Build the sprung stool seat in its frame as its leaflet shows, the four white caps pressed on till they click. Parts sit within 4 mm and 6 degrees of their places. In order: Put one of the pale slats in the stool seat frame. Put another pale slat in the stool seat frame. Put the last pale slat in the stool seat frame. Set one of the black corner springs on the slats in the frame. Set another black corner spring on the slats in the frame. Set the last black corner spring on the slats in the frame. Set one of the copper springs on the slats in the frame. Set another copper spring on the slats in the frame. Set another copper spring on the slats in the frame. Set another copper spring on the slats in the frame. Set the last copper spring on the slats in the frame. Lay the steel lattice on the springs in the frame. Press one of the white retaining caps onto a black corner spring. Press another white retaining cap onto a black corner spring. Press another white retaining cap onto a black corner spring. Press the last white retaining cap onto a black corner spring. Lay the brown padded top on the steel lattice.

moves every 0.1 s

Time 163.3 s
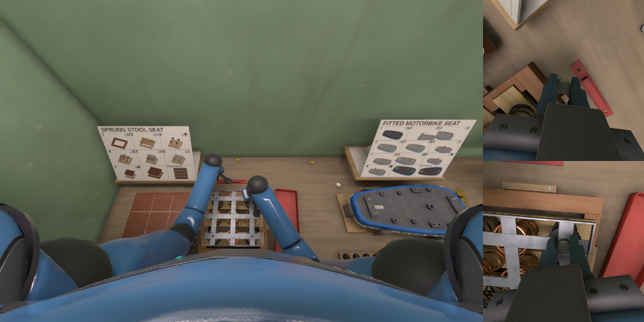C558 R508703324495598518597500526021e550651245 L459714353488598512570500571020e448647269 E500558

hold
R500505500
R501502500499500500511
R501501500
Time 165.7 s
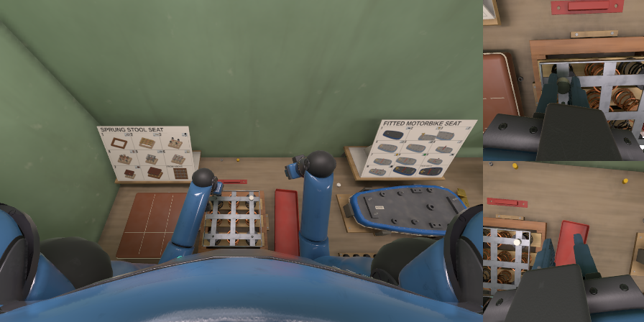C558 R546654332496592540596494526032e550650247 L466695325504598517597500476020e442651240 E500558

hold
hold
L500500501500500500500
L500500500
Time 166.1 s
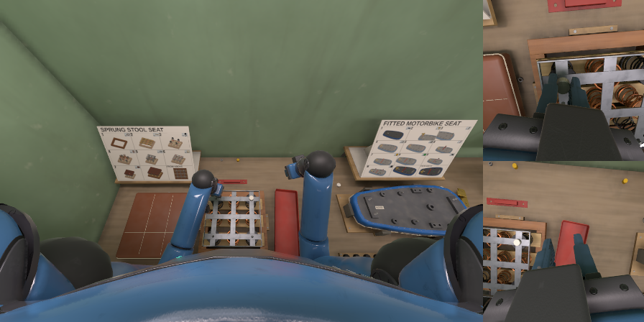C558 R546654332496592540596493525032e550650247 L466695325504598517597500474020e442650239 E500558

L500503498
L500508494
L499511494
L499509496
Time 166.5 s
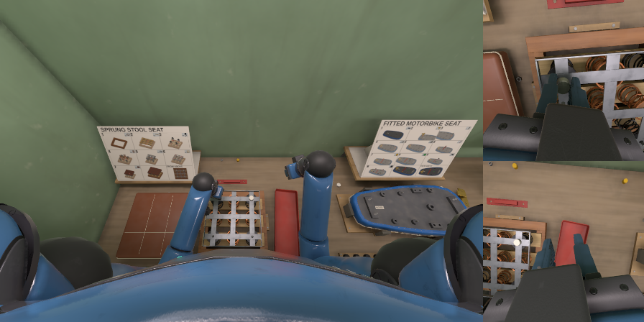C558 R546654332496592540596493525032e550650247 L466698323504598517597500474020e441650237 E500558

L500507498
L500506499
L500504500
hold
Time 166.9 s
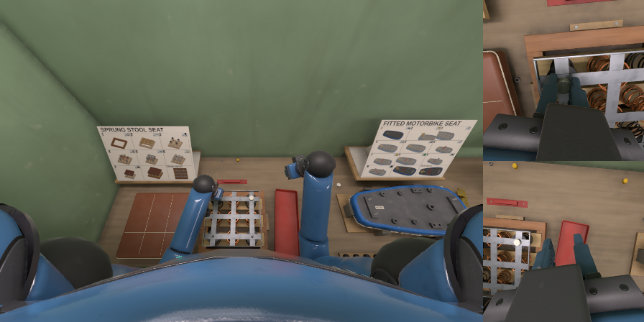C558 R546654332496592540596493525032e550650247 L466701323505598517597500474020e441650236 E500558

L500501500
hold
hold
L500503500
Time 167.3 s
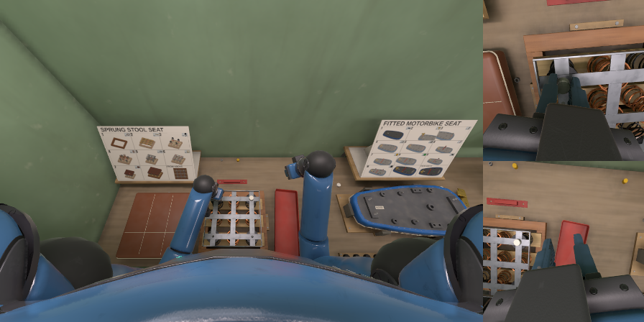C558 R546654332496592540596493525032e550650247 L466701323505598517597500474020e441650236 E500558

L500506500
L500507500
L500508500
hold
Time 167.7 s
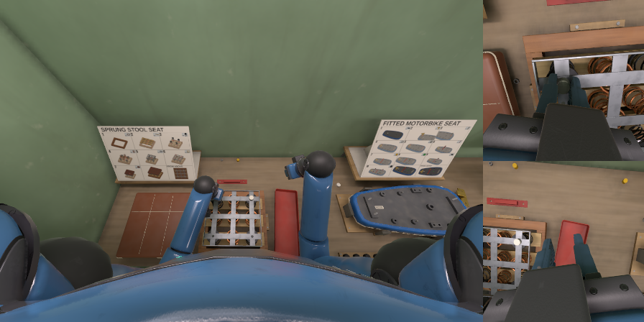C558 R546654333496592540596493525032e550651247 L466703323504598518597500474020e441650237 E500558

L500508500
hold
hold
L500504500
L500501499499500500510
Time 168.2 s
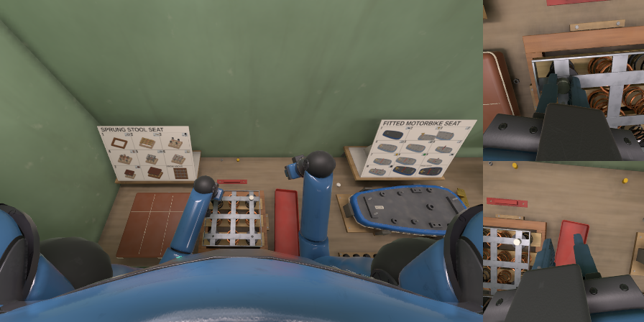C558 R546654332496592540596493525032e550650247 L466703323504598517597500474020e441650237 E500558

L500500499
hold
hold
hold
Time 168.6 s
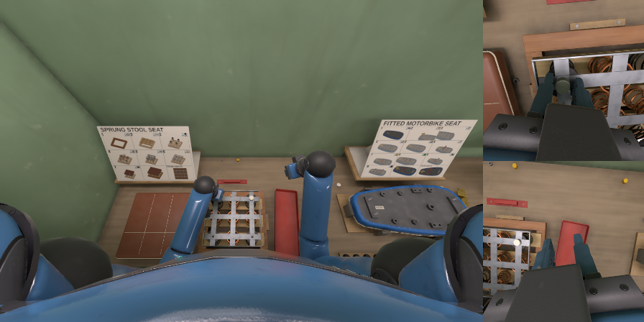C558 R546654332496592540596493525032e550650247 L466703323504598517597500474030e441650236 E500558

hold
L500498501
L500491501500503500500
L499483500500506500500
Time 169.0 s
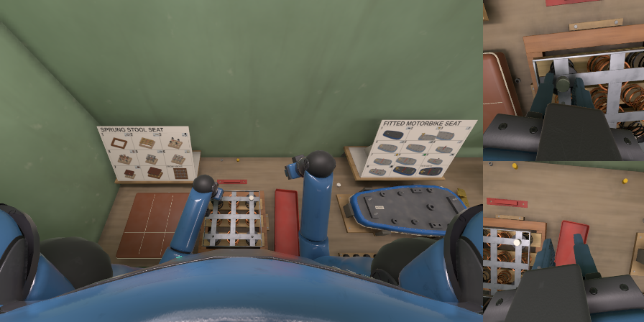C558 R546654332496592540596493525032e550650247 L466700323505598517596500471030e441650236 E500558

L497480500500510500500
L495480500500514500500
L491481501500516500500
L488483501500516500500
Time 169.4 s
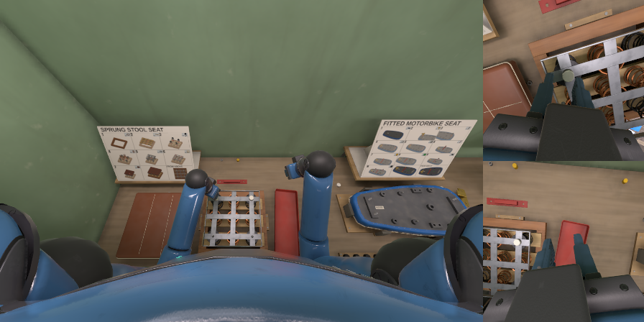C558 R546654332496592540596493525032e550650247 L463691323509598516587500451030e441650237 E500558

L486485501500516500500
L485486502500515500500
L485487502500514500500
L486489502499513500500
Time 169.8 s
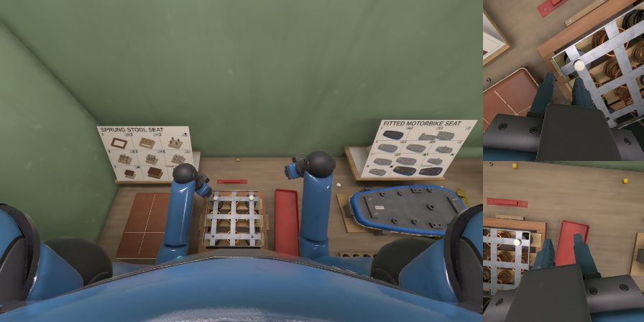C558 R546654332496592540596493525032e550650247 L456685324512598513574500433030e442651239 E500558

L492494501500508501500
hold
L500500500500500500500
hold
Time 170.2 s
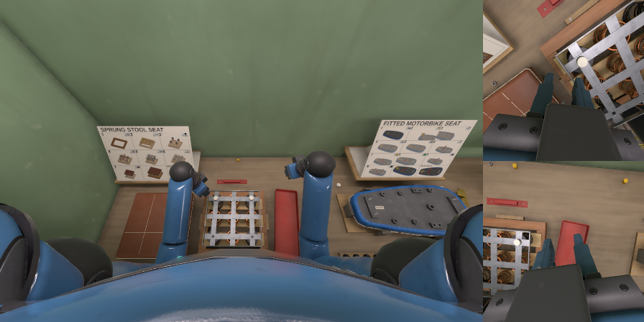C558 R546654332496592540596493525032e550650247 L455684324513598513571500429030e442651240 E500558

hold
hold
B500498500
B499493500
R501500500 B499487500
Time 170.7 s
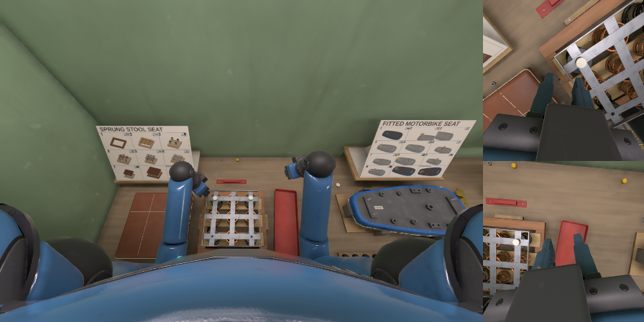C558 R546654332496592540596493525032e551650247 L455685324513598512571500429030e443651240 E500558

B499481500
B499476500
B498471500
B498466500
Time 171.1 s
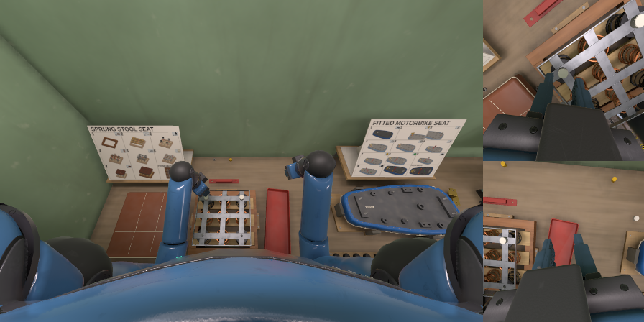C558 R546654332496592540596493525032e548650247 L455684324513598512571500429030e441651241 E500558

B497462501
B497459501
B497455500
B497452500
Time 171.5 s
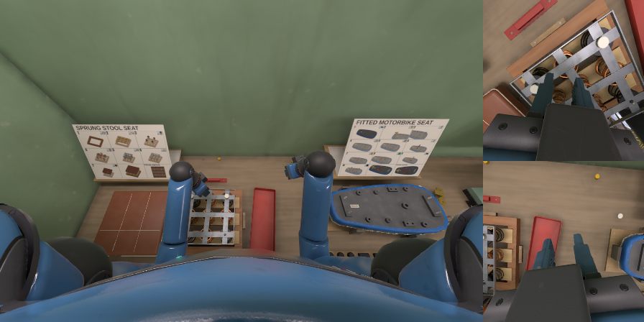C558 R546654332496592540596493525032e548650247 L455684324513598513571500429030e440651241 E500558

B497449500
B497447500
B497445500
B496444500
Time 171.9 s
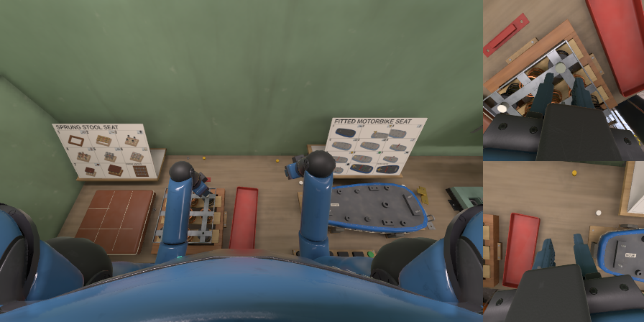C558 R546654332496592540596493525032e547650247 L455684324513598512571500429030e439651241 E500558

B496443501
B496443501
B497444500
B497445500
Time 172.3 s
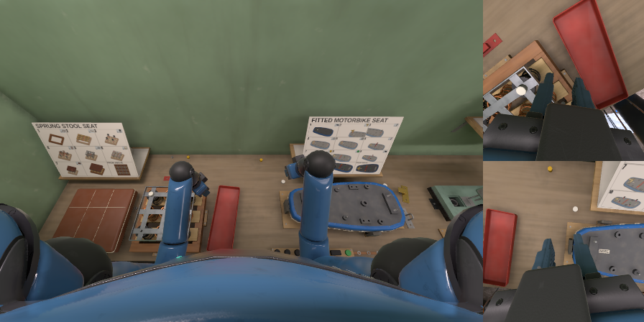C558 R546654332496592540596493525032e547650247 L455684324512598513571500429030e439651241 E500558

B497446500
B496448500
B497451500
B497454500
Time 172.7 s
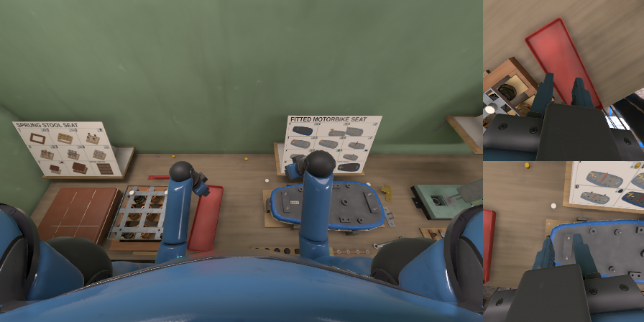C558 R546654332496592540596494525032e547650247 L455684324512598513571500429030e439651241 E500558

B497457500
B497461501
B498465501
B498470500
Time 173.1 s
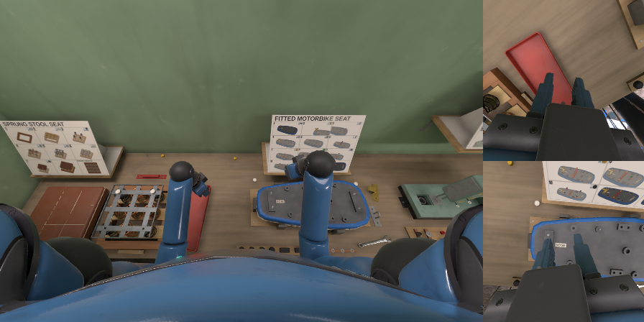C558 R546654332496592540596494525032e548650247 L454684324512598513571500429030e440651241 E500558

B499475500
B499480500
B499485500
B499490500
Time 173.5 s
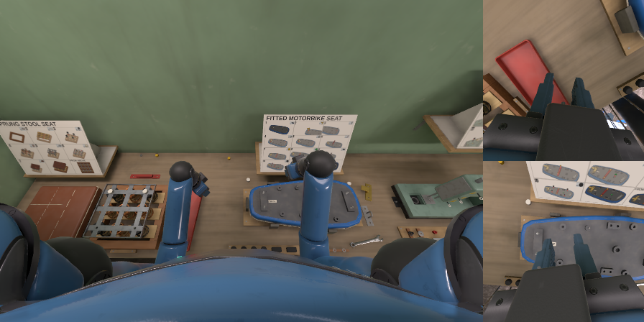C558 R546654332495592540596494526032e549650247 L454684324512598512571500429030e441651241 E500558

hold
hold
hold
hold
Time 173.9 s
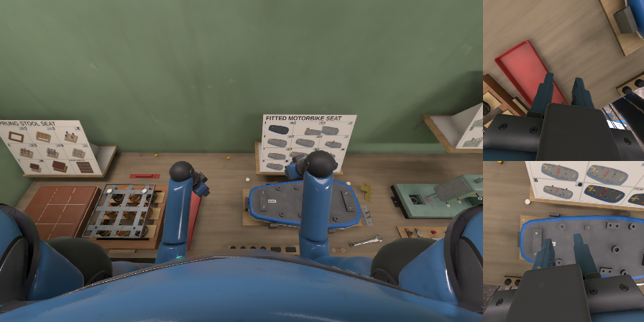C558 R546654332496592540596493525032e551650247 L455684324513598513571500429030e443651241 E500558

hold
hold
hold
R500502500 L500502500
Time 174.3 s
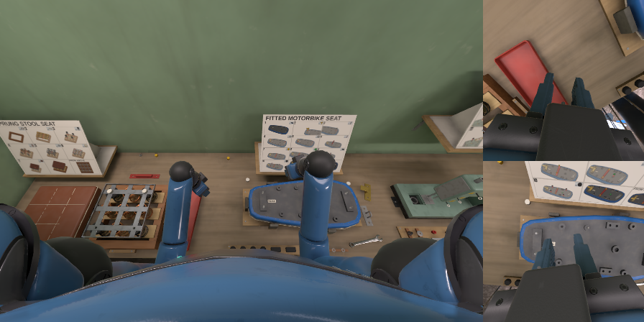C558 R546654332496592540596493525032e550650247 L455684324512598513571500429030e442651241 E500558

R499508500e500508500 L499508500e500508500
R499515500e500517501 L499515500e500517500
R500520500e500521500 L500520500e500521500
R501524500e500520497 L501524500e500520499
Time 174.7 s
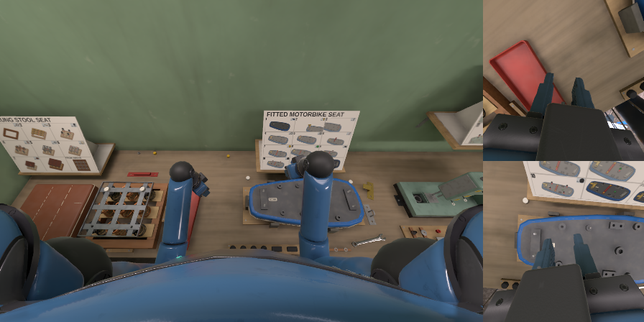C558 R546655332496592540596493525032e550649246 L455685324513598513571500429030e443649240 E500558

R501524500e500520496 L501524500e500520498
R500521499e500520499 L500521499e500520499
R500519499e500520500 L500519499e500520500
R499519500e500520500 L499519500e500520500
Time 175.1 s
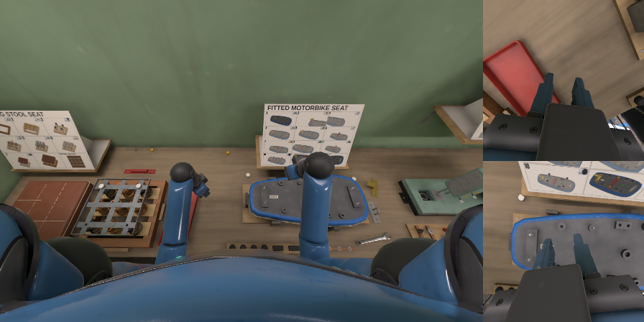C558 R546655332496592540596493525032e550649246 L455686324513598513571500429030e442649240 E500558

R499520500e500520500 L499520500e500520500
R500520500e500520500 L500520500e500520500
R501520500e500520500 L501520500e500520500
R500520500e500520500 L501520500e500520500
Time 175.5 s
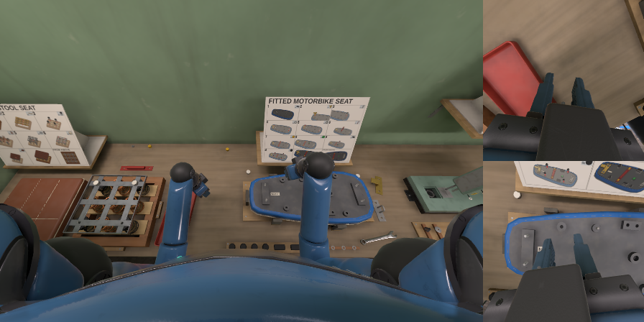C558 R546656332496592540596493525032e550649245 L455686324513598512571500429030e442649240 E500558

R500519500e500520501 L500519500e500520500
R500518500e500520501 L499518500e500520500
R500517500e500520501 L499517500e500520501
R500514500e500520504 L500514500e500520502
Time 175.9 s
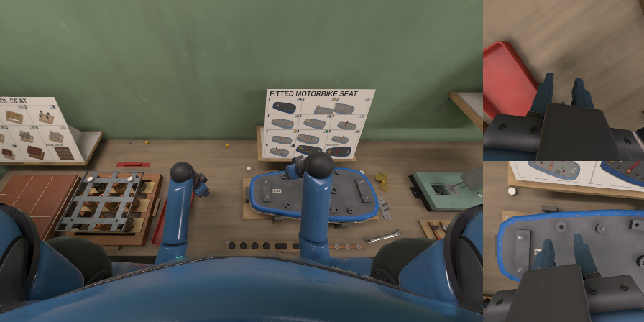C558 R546655332496592540596493525032e550649246 L455685324513598513571500429030e442649240 E500558

R500508500e500513504 L501508500e500513502
hold
hold
R500500499
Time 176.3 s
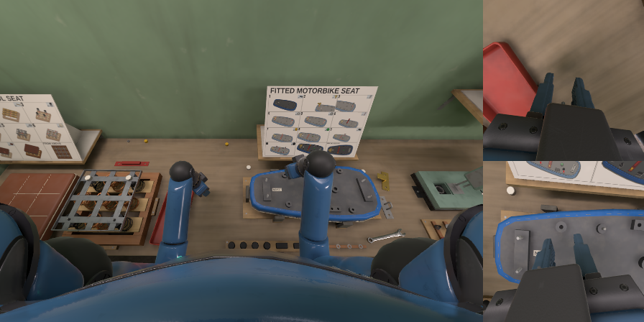C558 R546654332496592540596493525032e550650247 L455684324513598512571500429030e442651241 E500558

hold
hold
R512501507501500500511 L509499508500504500511
R526502513 L520498516500509500500
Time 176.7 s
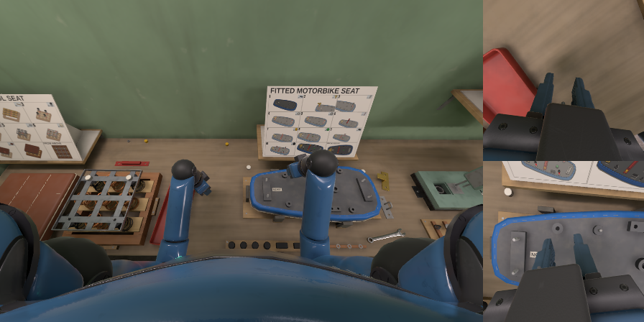C558 R550654334496591541596493526032e551650248 L458684327513598512568500426030e443651243 E500558

R538503517501500500500 L530497523500513500500
R544503519502500500500 L535497526500516500500
R547502518 L537497528500517500500
R548501516502500500500 L536497528500516500500
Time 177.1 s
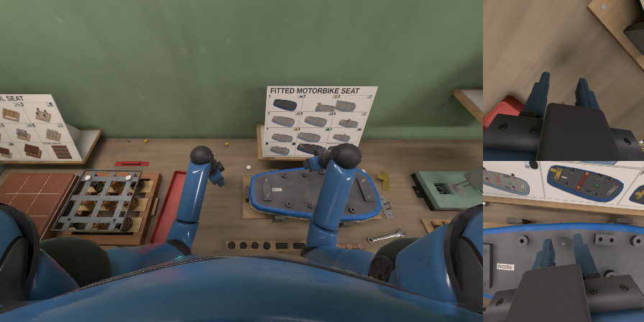C558 R569655342495590543596493526034e553650254 L473683338515599508548500412041e446649257 E500558

R548500514 L536497527500516500500
R548500512 L536497527500517499500
R548500511500501499500 L536498528500517499500
R549501511 L536500528501516500500
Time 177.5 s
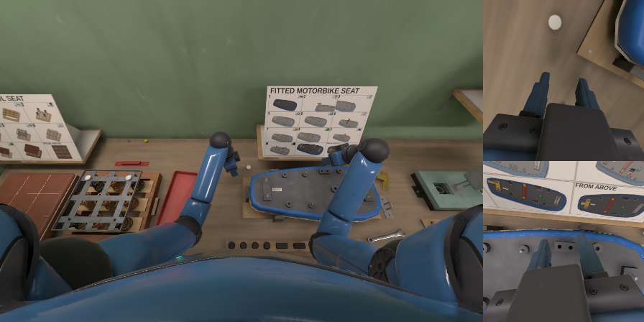C558 R591655348495590543597493525043e561648263 L489682351517598504524499403041e453644273 E500558

R549501509499501500500 L536503527501516500500
R549501507498500500500 L534505525500516500500
R550501505497500499500 L526508519500513500500
R550502504497501499500 L517511512501509499500
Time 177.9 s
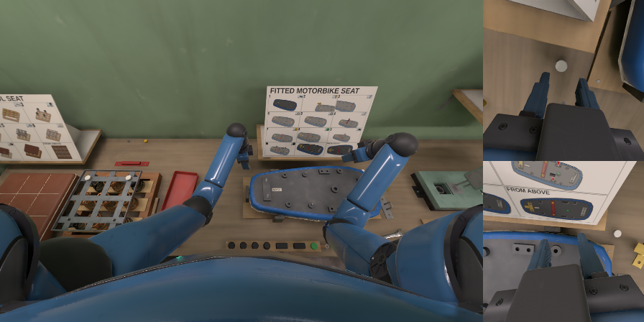C558 R613656351495592540597494525043e572643271 L502685360517599500502499400041e461637286 E500558

R549505503496501499500 L508508505501505499500
R548507502495500499500 L502502501
R547511500495500500500
R546517500494500500500
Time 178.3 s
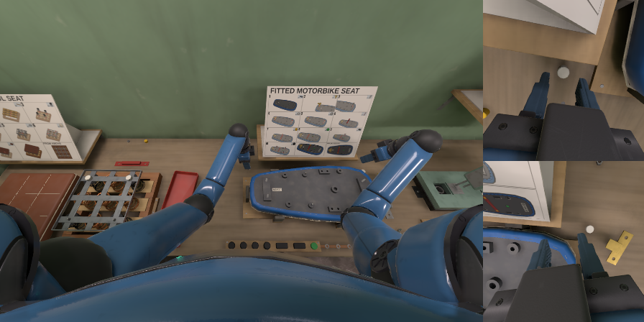C558 R635661352495594533597496526043e585636278 L504687361518598500499500400041e462636288 E500558

R542525500493500499500
R536532501493501499500
R525540503493501499500
R515543504493500499500
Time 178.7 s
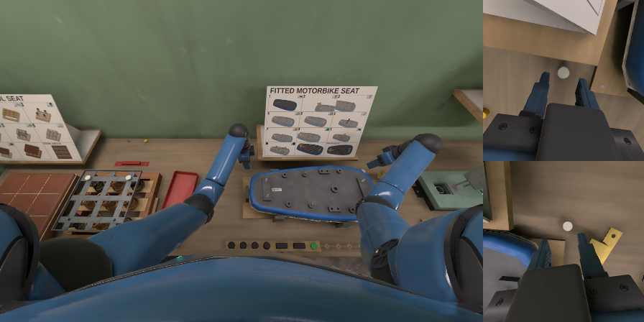C558 R649676353495597522597499526043e594628284 L504687361518598500499500400041e462636288 E500558

R507538504494500499500
R502530504495501499500
R499517502
hold
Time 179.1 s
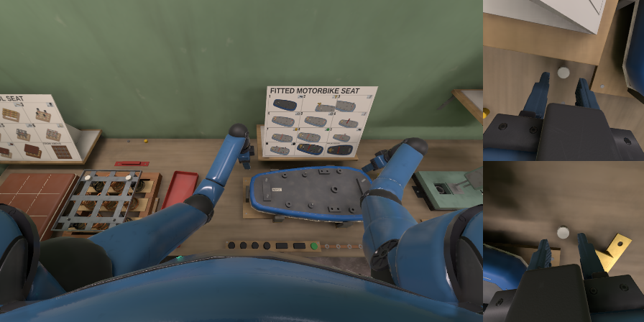C558 R650687354495598517597500525043e596624288 L504687361518598500499500400041e462636288 E500558

hold
hold
R499506503 L501507500
R499513505 L503514500
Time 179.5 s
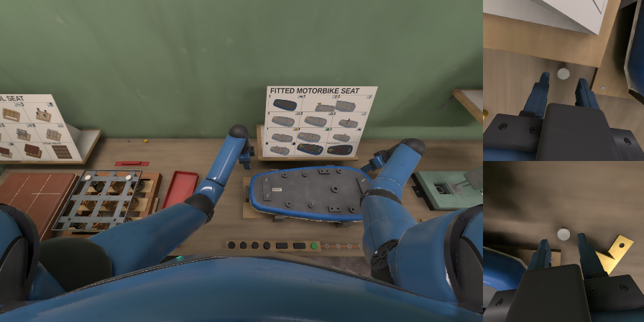C558 R650689355496598517597500525043e596624288 L504689361518598500499500400041e462636288 E500558

R499516505 L504517500
R499515504 L504516500
R499514503 L503514500
R499512502 L502512499
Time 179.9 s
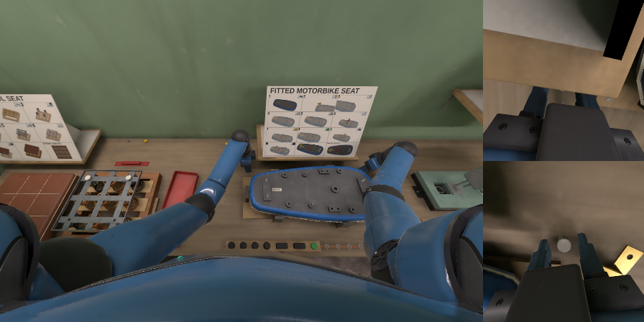C558 R649696356495598517597500525043e597621290 L506696361517598500499500400041e463635288 E500558

R499507500 L501507499
R500501500
hold
R500499500500499500460 L499500500500500500460
R500500500500499500460 L499500500500500500460
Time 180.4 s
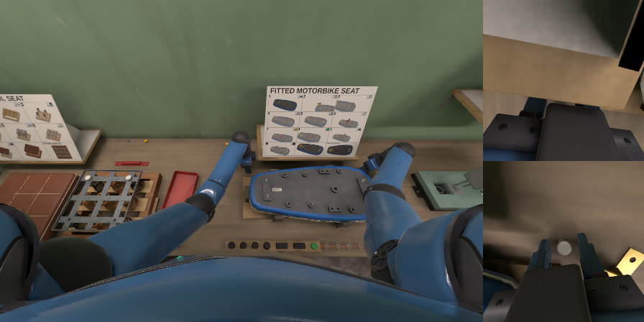C558 R649697356496598517597500526043e598620291 L506697361518598500499500400041e463635288 E500558

R500500500500500500460 L500499500500500500460
R500499499500500500460
L500500500500500500465
R500500500
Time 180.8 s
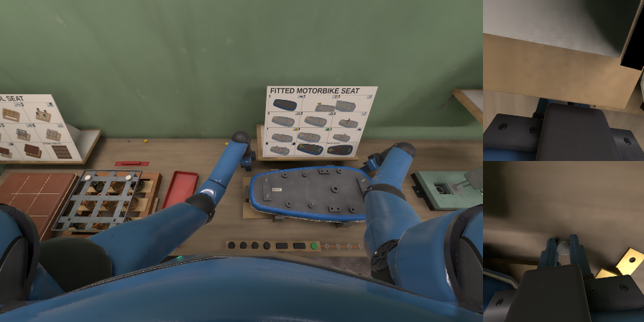C558 R650697356495598517597500526021e598620291 L506697361518598500499500400020e463635288 E500558

hold
hold
hold
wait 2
R500485498 L497486497500495500500
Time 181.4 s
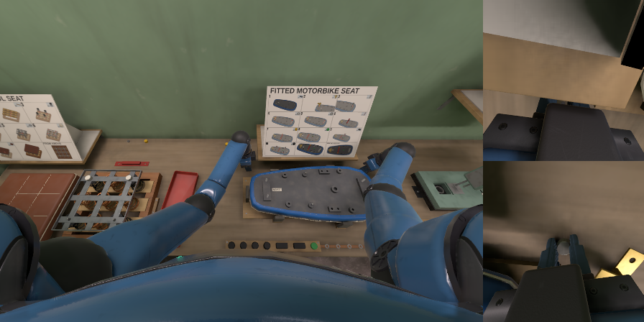C558 R650697356495598517597500526021e598620291 L506697361518598500499500400020e463635288 E500558

R500472496 L492473493500490500500
R500471492 L482473483500486500500
R499476488 L473479473500483500500
R499486491 L468486468499481500500
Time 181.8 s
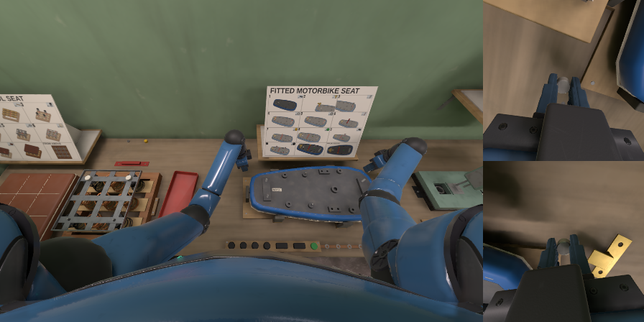C558 R650685353496598517597500526021e595625287 L498686354517598504520501402020e458641279 E500558

L467492467499481500500
L466496467499481501500
R500500501 L466498467499481501500
L466499466499481500500
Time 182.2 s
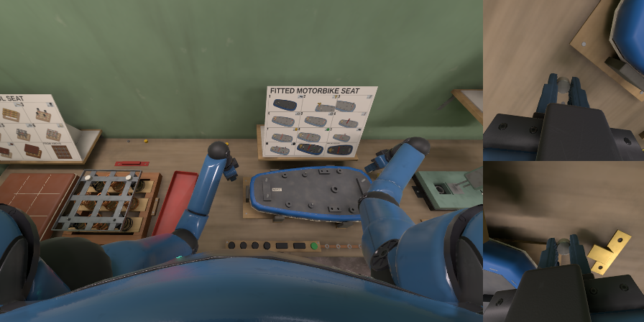C558 R650684353495598517597500526021e595625287 L484684340515598508547500412020e449648262 E500558

L465499465500481500500
L465500466500481500500
L465501466500481500500
L466502467499481501500
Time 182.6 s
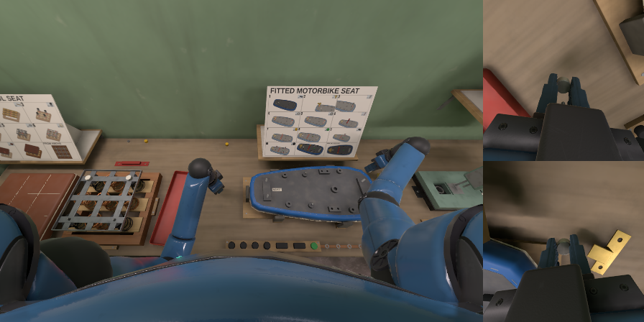C558 R650684353495598517597500526021e595625287 L468684325513598513571500429020e443651243 E500558

L467502468499482501500
L471501472500484500500
L477501477500488500500
L488501487500493501500
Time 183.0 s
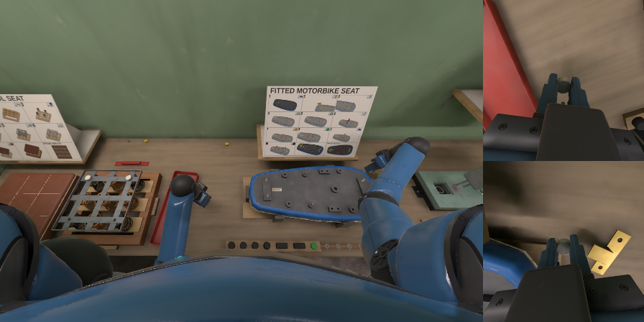C558 R650684353495598517597500526021e595625287 L455684312510598515586499448020e441649227 E500558

hold
L500500500
hold
hold
